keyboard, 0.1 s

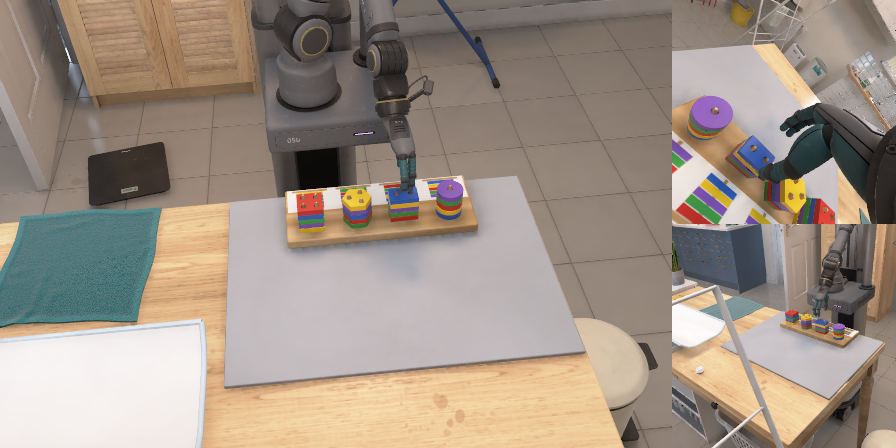R 84 920 1054, 0 100 0, 13 0 -99, 58, tips 12 4 105, 18 74 106, 4 75 106. Base. Camera 1813, -4 70 71, 100 5 0

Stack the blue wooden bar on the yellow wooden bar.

> r6 z12
